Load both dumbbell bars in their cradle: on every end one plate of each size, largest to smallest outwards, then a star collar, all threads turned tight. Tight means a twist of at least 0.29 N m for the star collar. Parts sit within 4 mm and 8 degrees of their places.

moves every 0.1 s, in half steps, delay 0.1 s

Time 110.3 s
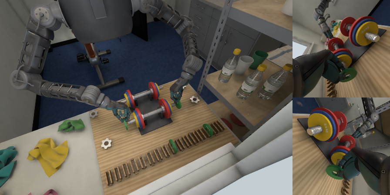C551 R455668350520587454592500540004t515537624i523556625m506556626r490542556e339613379 L535666381513594469592500539004t515464624i523444625m506444625r490457555e555609491

R512494504 L480496495
R509498504 L488498496
R510502503 L495500497
R508502502 L495502497
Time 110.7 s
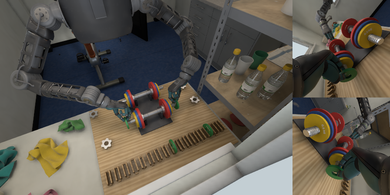C551 R458667351524586456592495540004t515537624i523556625m506557626r490542556e339614380 L531666380510594467592503539004t515464624i523444625m506444625r490457555e554610491

R505502503 L493504496
R505502503 L493502496
R510502503 L491500496
R510500503 L488500496
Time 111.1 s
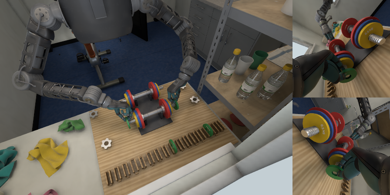C551 R459667351524586456592495540004t515537624i523556625m506556626r490542556e340615380 L530666379511594467592503539004t515464624i523444625m506444625r490457555e553611490

R505498503
hold
hold
hold
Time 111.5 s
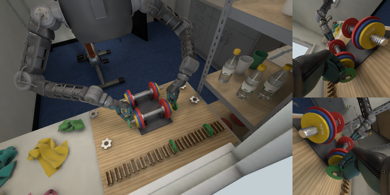C551 R460668352524586456592495540004t515537624i523556625m506556625r490542556e341616380 L529666379511594467592503539004t515464624i523444625m506445625r490457555e553612490

R500500500504500491500 L500500500497500510500
R500502500509500482500 L500502500493500519500
R499504502511500474500 L500502500489500526500
R499506502512500472500t500513495i499493497m500493496r500501500 L500504500488500528500t501488496i499507497m500505498
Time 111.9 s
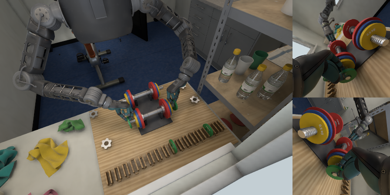C551 R461668352529586458591488539004t515537624i523556625m506556625r490542556e340615380 L529666379505594465592510539004t515464624i523444625m506445625r490457555e552612491

R498506499511500474500t500505499i500498499m500498499r500501500 L500504500489500526500t500496499i500502499m500502499
R498506499509500478500t501499500i500501500m500501500r500499500 L500504500491500522500t500501500i500499500m500499500
Rt501497500i500504500m500503500r500499500 L500504500496500513500t501504500i500497500m500498499
R498500499t501499500i500501500m500500499 L500500500t501501500i500499500m500501499
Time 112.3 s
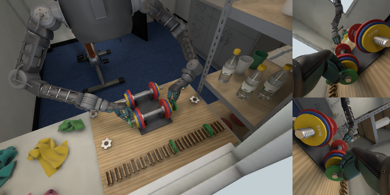C551 R461668352544582464587469538006t514536625i524557625m506558626r490543556e336613380 L528666378488590458588529537006t514465624i524444625m506443626r490457555e548616492

R496482503t501498500i500502500m500501500 L503480504t501502500i500497500m500499500
R494462504t500494500i500506500m500506500r500499502 L506460505501500498500t500505500i500493500m500494500r500501503
R504446496496500503500t500494500m500507499r500499505 L524448496501500494500m500492500r500502506
R522444482493500505500m500505499r500499507 L544448479503500490500t500503500m500495500r500502508
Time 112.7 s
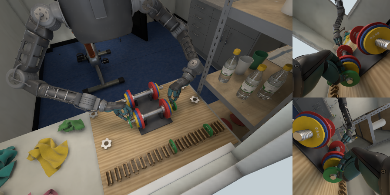C551 R460665352546582465587468537013t515533624i523560625m506561626r490542556e334611380 L528663379487590458587531537013t515468624i524440625m506440625r490457556e548615493

R548452466489502508500m500501500r500499506 L564460458504500487500r500502506
R567468455488502510500r500499505 L574480441507500486500r500501504
R589490448487502512500 L582506425508500484500
R605508443487502513500r500500502 L588524414507500481500r500500502
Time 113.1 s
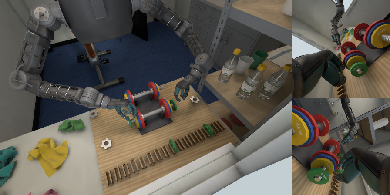C551 R468656346541582459589475539022t515529624i523565625m506566625r490540564e342613376 L540655372494592460590522538021t515471624i524435625m506435625r490460564e554612485

R614524443485502513500 L589534408507500481500
R615534444485502513500 L587538407507500481500
R614540445484502514500 L581538411507500481500
R614540447484500514500 L572536420507500481500
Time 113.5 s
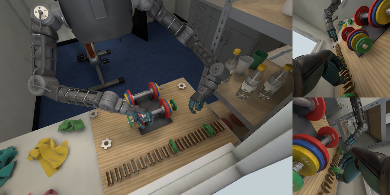C551 R490660334533580451591486539022t515528624i523565625m506566625r490540566e367616371 L559661354505594465592509539021t515471624i524435625m506435625r490460566e554613462

R607538451485500513500 L555528438
R597536454487502509500 L538520459501498494500
R572528467490502506500 L520512479
R549520478 L509506491
